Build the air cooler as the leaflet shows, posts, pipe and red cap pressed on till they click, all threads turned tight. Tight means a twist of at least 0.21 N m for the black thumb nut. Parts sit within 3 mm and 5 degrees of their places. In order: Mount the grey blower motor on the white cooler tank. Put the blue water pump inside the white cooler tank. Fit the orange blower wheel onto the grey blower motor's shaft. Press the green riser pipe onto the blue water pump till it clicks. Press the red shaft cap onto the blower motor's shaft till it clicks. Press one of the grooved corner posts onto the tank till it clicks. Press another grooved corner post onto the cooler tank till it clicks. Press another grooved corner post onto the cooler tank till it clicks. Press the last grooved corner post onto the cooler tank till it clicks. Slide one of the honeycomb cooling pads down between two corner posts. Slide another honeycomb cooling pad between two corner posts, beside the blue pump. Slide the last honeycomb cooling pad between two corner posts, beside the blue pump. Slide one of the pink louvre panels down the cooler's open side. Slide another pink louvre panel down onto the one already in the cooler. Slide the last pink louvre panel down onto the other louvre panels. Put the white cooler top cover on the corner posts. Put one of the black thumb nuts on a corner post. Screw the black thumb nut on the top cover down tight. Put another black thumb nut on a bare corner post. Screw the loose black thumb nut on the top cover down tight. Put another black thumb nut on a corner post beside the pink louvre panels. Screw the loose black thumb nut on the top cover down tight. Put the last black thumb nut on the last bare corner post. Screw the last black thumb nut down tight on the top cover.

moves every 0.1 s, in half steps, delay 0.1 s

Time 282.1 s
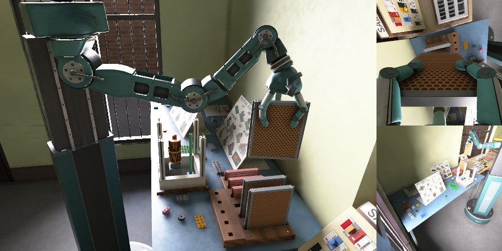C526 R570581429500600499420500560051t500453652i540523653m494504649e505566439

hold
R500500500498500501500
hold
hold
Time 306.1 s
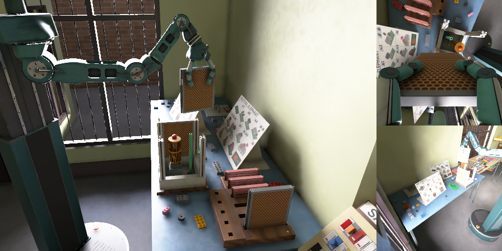C526 R504580529500600500401500511051t500453653i540523653m494504649e438566516

B464499516
R506502494 B475499512
R506502494 B486499508
hold
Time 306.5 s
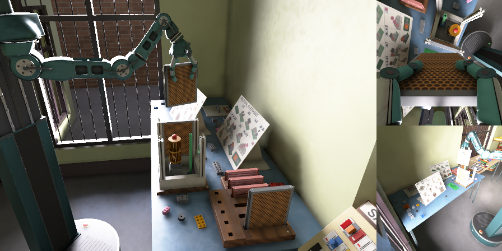C526 R490580542500600500400500506051t500453653i540523653m494504649e427567524

R507502496
hold
hold
hold
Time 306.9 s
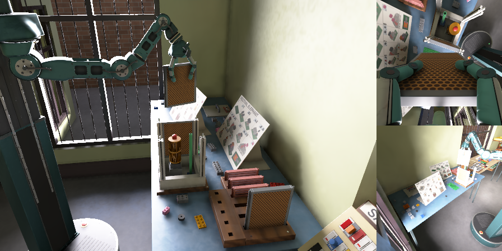C526 R491581541500600500400500506051t500453653i540523653m494504649e427567524

hold
hold
hold
hold
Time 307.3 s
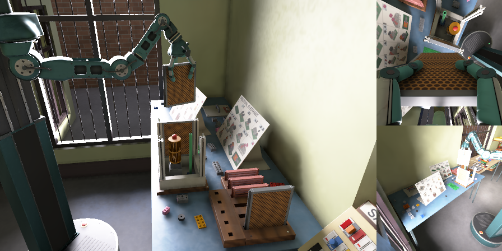C526 R490580542500600500400500506051t500453653i540523653m494504649e427566524

hold
R504502469500506500500 B500500500
R510506436500512500500
R517510405500516500500
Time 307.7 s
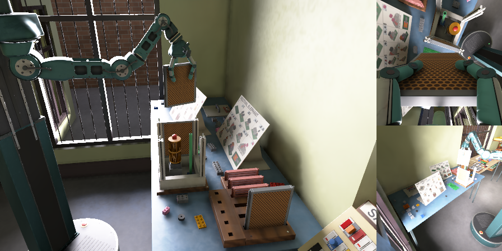C526 R491581538500600500400500509051t500453653i540523653m494504649e428568521

R518512392500518500500
R513512389498518501500
R507510390497520499500
R502510394497520499500
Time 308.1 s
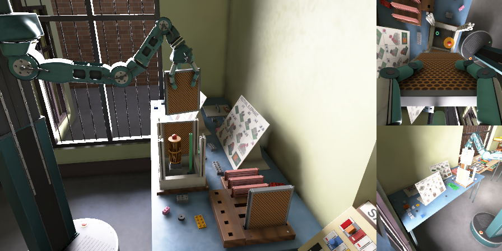C526 R494583516499600500402499521051t500453653i540523653m494504649e431572509

R499512393499520498500
R495524398500518500500
R494534411498516501500
R494548444
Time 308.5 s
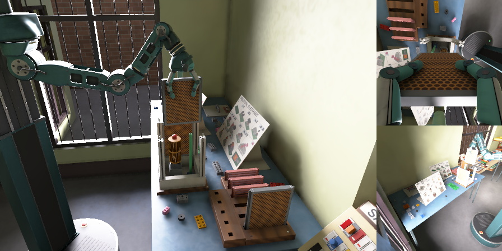C526 R493587495500600500406500535051t500453653i540523653m494504649e431578497

R497550478498504501500
R499534498
R499512503
hold
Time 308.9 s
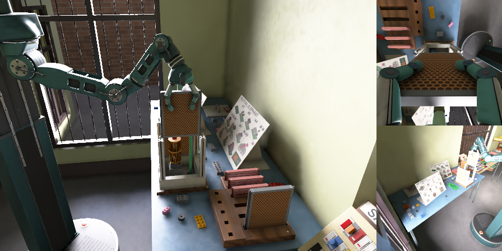C526 R493595490499600499407500538051t500453653i540523653m494504649e429583495

hold
hold
hold
hold
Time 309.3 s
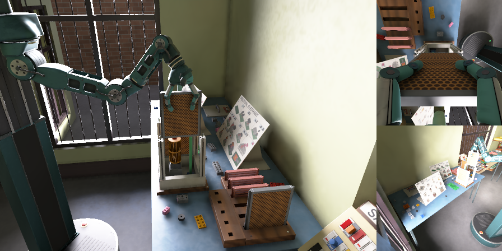C526 R493595490499600499407500538051t500453653i540523653m494504649e429584495

hold
hold
R504500499
R509502499501500504500
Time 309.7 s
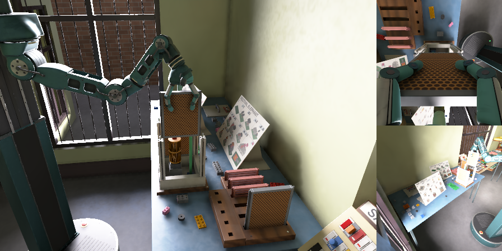C526 R493595490499600499407500538051t500453653i540523653m494504649e429583495

R509504499499500506500
R507504500
R504506499499500503500
R502508499
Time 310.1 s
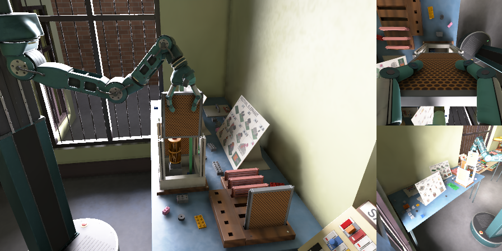C526 R495597490497600498407498538051t500453653i540523653m494504649e430581495

R502508499500500500500
R503506501
R501504502501500497500
R496506501501500494500
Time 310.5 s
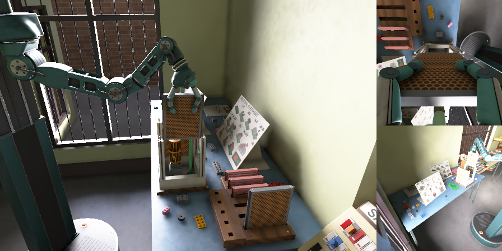C526 R495598490496600498407497538051t500453653i540523653m494504649e430582495

R490508499501500494500
R489508498501500494500
hold
hold
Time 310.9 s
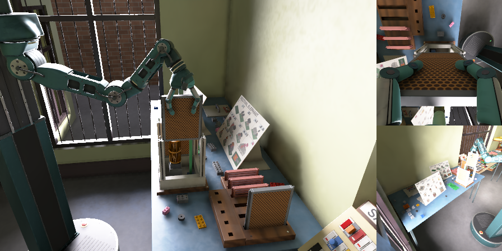C526 R493600490500600499407500538051t500453653i540523653m494504649e428587495

hold
R500524500
R500554500
R500584500
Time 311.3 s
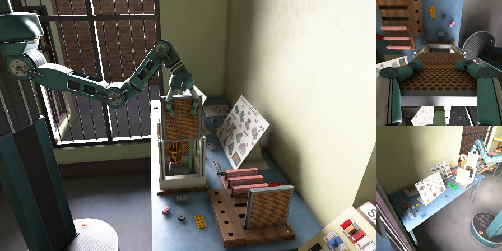C526 R493603490500600499407500538051t500453653i540523653m494504649e427590495

R500598500
R498610501
R498610501
R500602500
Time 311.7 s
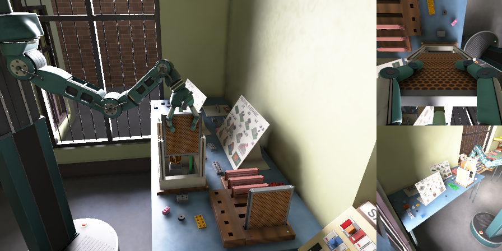C526 R493624490500600499407500538051t500453653i540523653m494504649e420602495

R500590500
R500572500
R500556500
R500540500
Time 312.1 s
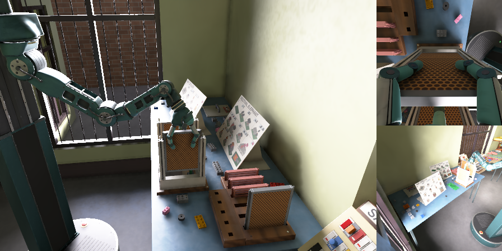C526 R493641490500600499407500538051t500453653i541523653m494504649e415608494

R500530500
R500522500
R500516500
R500508500
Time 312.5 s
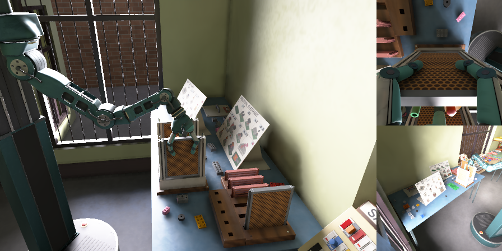C526 R493648490500600499407500538051t500453653i541523653m494504649e414610494

hold
hold
Rm494503500
hold
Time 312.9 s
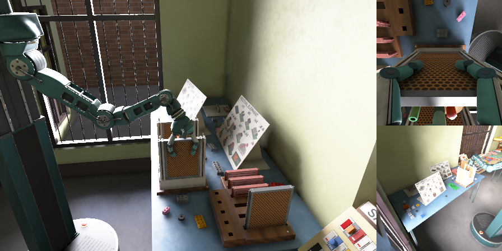C526 R493648490500600499407500538051t500453653i540523653m493504649e414610494

Rm494503500
R500500500m494503499
R500500500m494503499
Rm493504500
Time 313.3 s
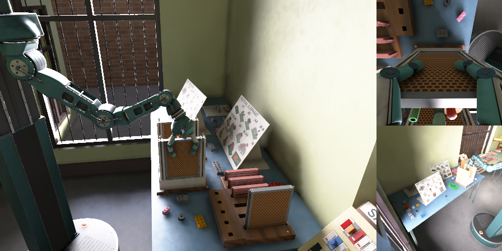C526 R493648490500600499407500538056t500454653i540523653m486508648e414610494

Rm491505502
Rm492505502
hold
hold
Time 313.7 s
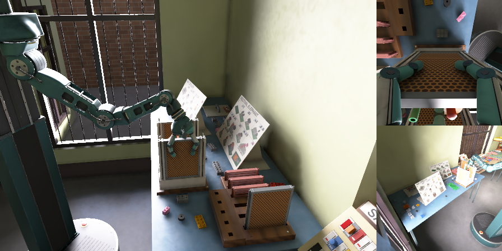C526 R493648490500600499407500538063t500454652i540523653m477513650e414610494

hold
R501498497
R501496494
R499486496
R499474498m500500501
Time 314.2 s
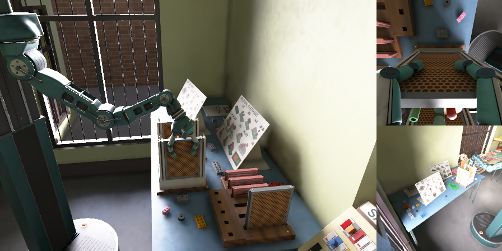C526 R494648489500600499407500538063t500454652i539523653m476514650e414610494

R500462500m500500502
R500452500
R500436500
R500424500
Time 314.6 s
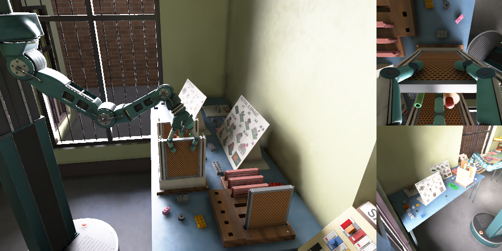C526 R494639489500600499407500538063t500454652i539523653m476514652e417606494

R500422500
R500432500
R500458500
R500484500
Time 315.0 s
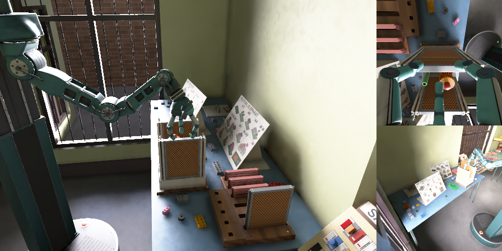C526 R494624489500600499407501538063t500454652i539523653m476514652e421601494

hold
hold
hold
B506500498
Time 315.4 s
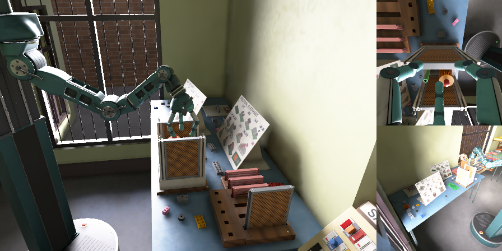C526 R494624489500600499407500538063t500454652i539523653m476514652e421600494

B515500495
B528500491
B538500487
B548499484
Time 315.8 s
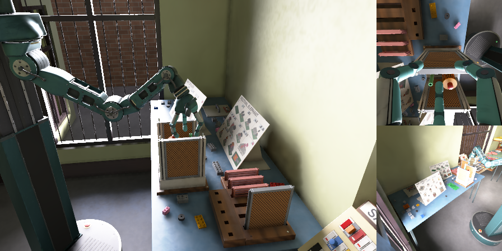C526 R502623482500600499408501540063t500454652i539523653m476514652e430600488

B556499481
B563499480
R501500497 B567499479
B569499476
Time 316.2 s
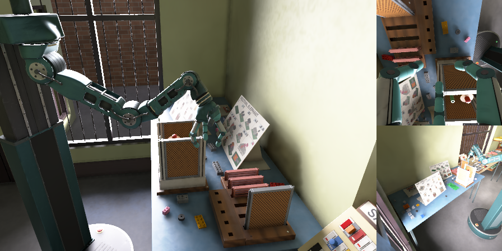C526 R524623461500600499411500545063t500454652i539523653m476514652e452600472

R501502497 B570498476
B569498476
B565499479
B560499482
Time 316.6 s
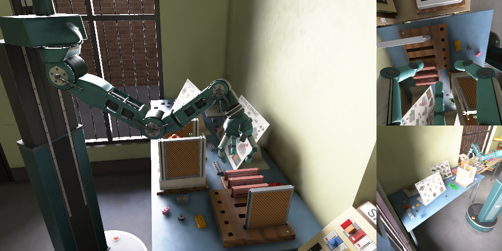C526 R547624436500600499414500551063t500454652i539523653m476514652e475600452

B553499482
R498496504 B544499484
B534499489
R495496503 B523500493
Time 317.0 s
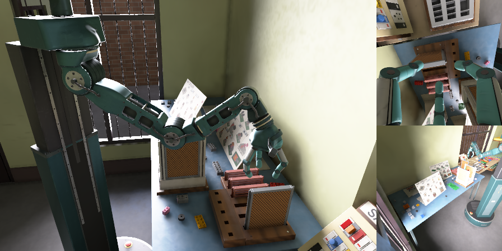C526 R562624418500600499416500555063t500454652i539523653m476514652e491600438

B511500497
hold
hold
hold
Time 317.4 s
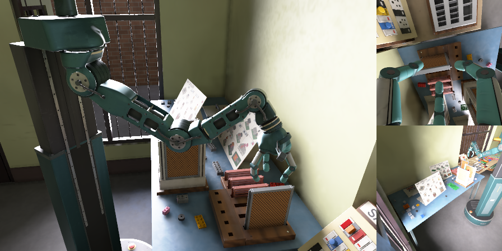C526 R563624416500600499417500555063t500454652i539523653m476514652e493600436

hold
hold
hold
hold
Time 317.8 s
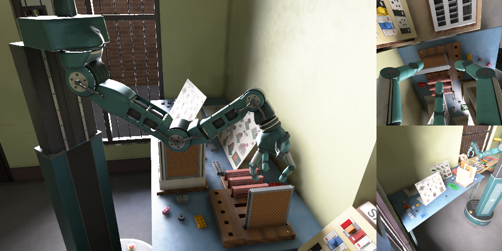C526 R563624416500600499417500555063t500454652i539523653m476514652e493600436

hold
R515518519500492500500m485509501
R531540537500482500500i501501500m484509501
R541556552500476500500
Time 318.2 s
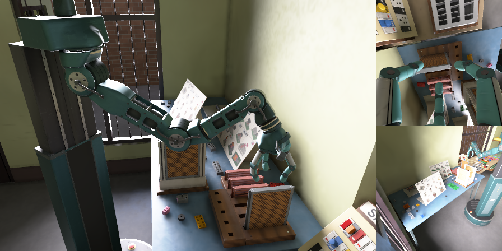C526 R566627420500600499414500550070t500454652i539523653m466520653e493600437

R543560555502474499500
R531556544502480499500
R516548525502488499500
R505530508
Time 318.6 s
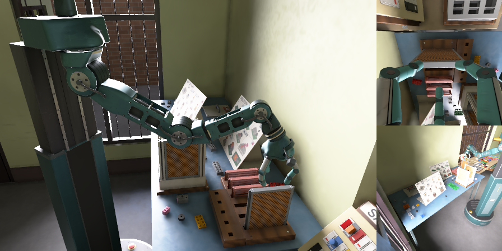C526 R573639428499600500407500538075t500454652i540523653m460523653e494600441

hold
hold
hold
hold
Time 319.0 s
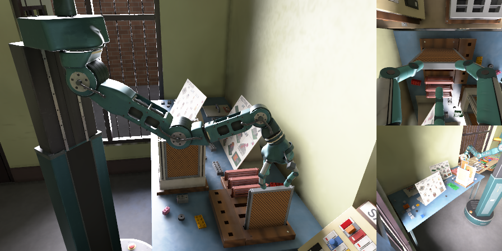C526 R573640429500600500407500537075t500454652i540523653m460523653e493601441

R500500500
hold
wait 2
R501532497
R500564493
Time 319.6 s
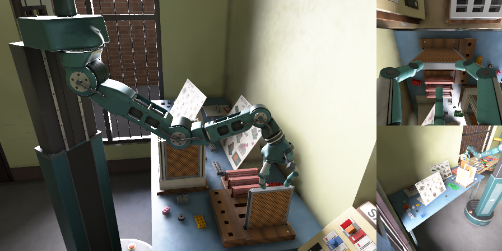C526 R573641429500600500407500537075t500454652i540523653m460523653e493601441

R498582494
R501576497
R500564500
R500548500
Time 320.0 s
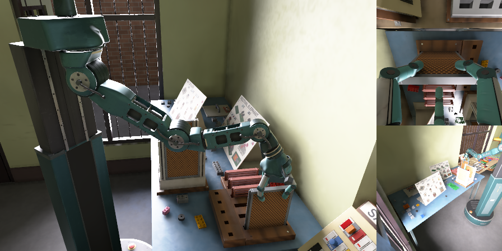C526 R573657428500600500407499537075t500454652i540523653m460523653e491604441

R499534503
R498526504
R498514504
hold
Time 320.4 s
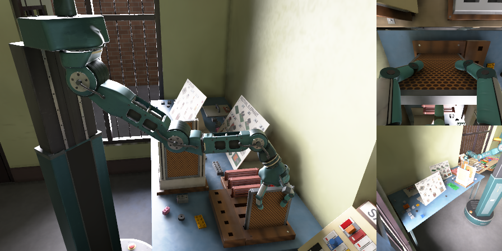C526 R573663428500600500407500537075t500454652i540523653m460523653e491605441

R501500502
hold
hold
Rm510495500
Rm505497503
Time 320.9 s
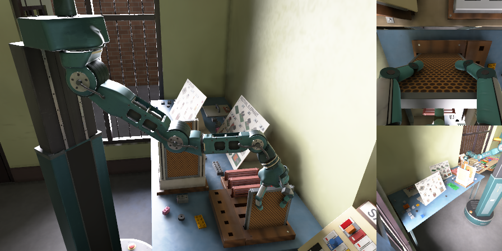C526 R573664428500600500407500537074t500454652i540523653m462522653e491605441

Rm509495500
Rm510494499
Rm512493498
Rm510494498
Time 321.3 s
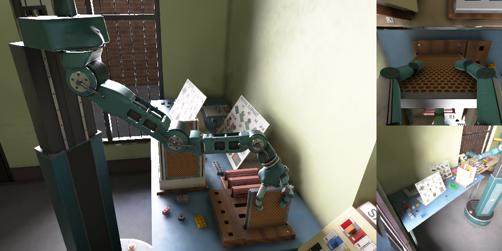C526 R573664428500600500407500537065t500454652i540523653m474515653e491605441

Rm510494498
Rm509495498
Rm509495498
Rm509495497
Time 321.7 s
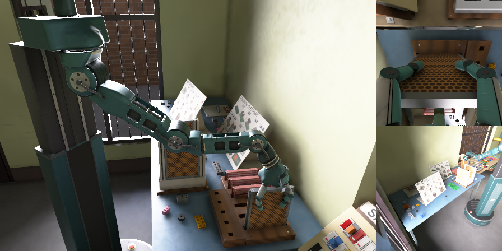C526 R573664428500600500407500537057t500454652i540523653m485509651e491605441

Rm509495497
Rm509495497
Rm509495497
Rm509495496
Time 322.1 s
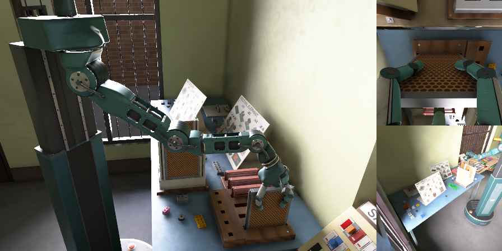C526 R573664428500600500407500537051t500454652i540523653m493504649e491605441

hold
Ri499500500
Ri498499500
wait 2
R500470500
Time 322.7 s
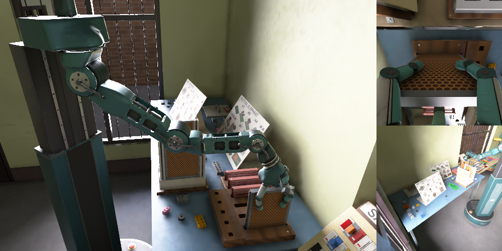C526 R573664428500600500407500537050t500453653i540523653m494504649e491605441

R500436500
R502408499
R499396498
R500390500
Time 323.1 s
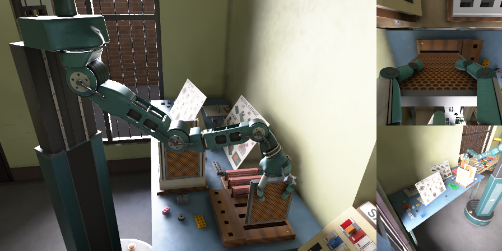C526 R573648428500600500407500537050t500453653i540523653m494504649e492603441

R500392500
R500398500
R500402500
R500418500
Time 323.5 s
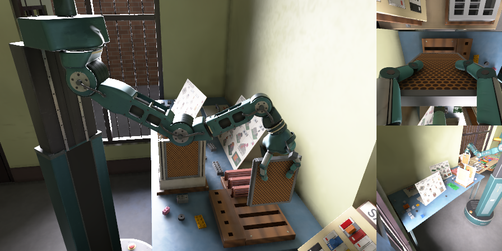C526 R573626428500600500407500537050t500453653i540523653m494504649e496596441

R500436500
R500464500
R500486500
hold
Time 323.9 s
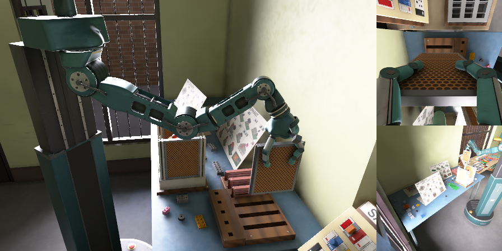C526 R573618428500600500407500537050t500453653i540523653m494504649e499591440

hold
B497500499
B489500494
B477500488
B465501481
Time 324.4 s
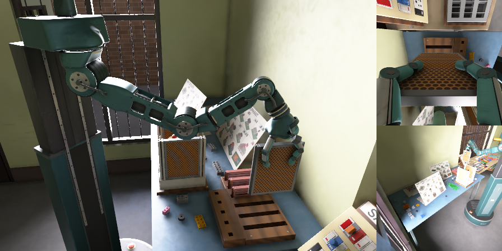C526 R571618428500600500408499538050t500453653i540523653m494504649e495591441

B454501475
R491494501499502498500 B445501471
R494496502 B438502468
B434502464
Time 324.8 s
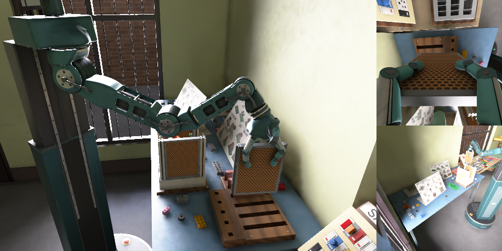C526 R552618428500600500411500545050t500453653i540523653m494504649e476591447

B432502464
B432502465
B435502465
B440502468
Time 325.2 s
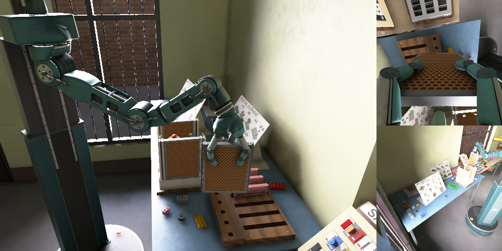C526 R525618429500600500416500555050t500453653i540523653m494504649e452591457

B447502472
B457501477
B467501484
R506502498 B479501490
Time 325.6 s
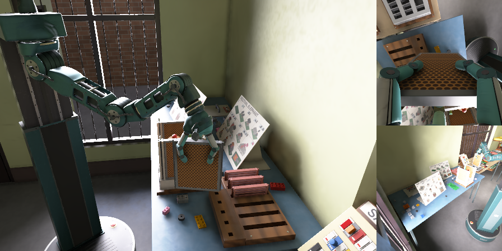C526 R505617433500600500421501561050t500453653i540523653m494504649e436592464

hold
hold
hold
hold
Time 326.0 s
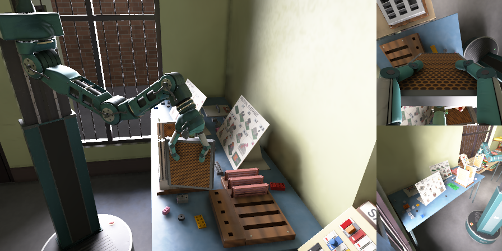C526 R502617434500600500421500562050t500453653i540523653m494504649e434591466

hold
hold
hold
hold
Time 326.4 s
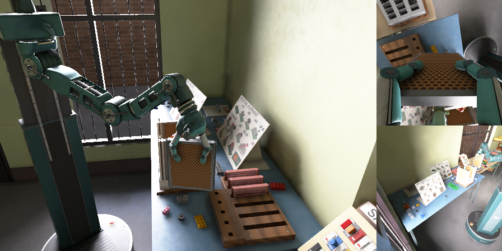C526 R502617434500600500422500562050t500453653i540523653m494504649e434591466

hold
hold
hold
R504466509503504498500
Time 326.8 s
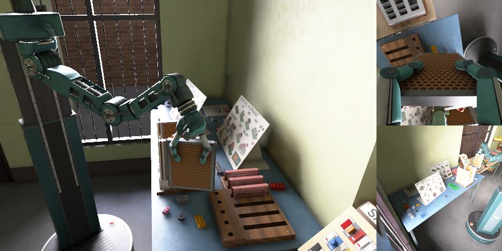C526 R503618433500600500422500562050t500453653i540523653m494504649e434591466

R510436519510510493500
R527426545524522486500
R539442570537534480500
R551456584547542476500
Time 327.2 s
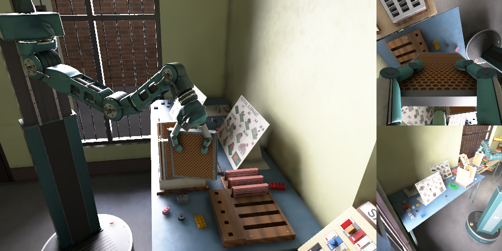C526 R506606440507599511429497570050t500453653i540523653m494504649e438584466

R555466588553548475500
R559466586557550477500
R559460583558554479500
R562452579562556481500
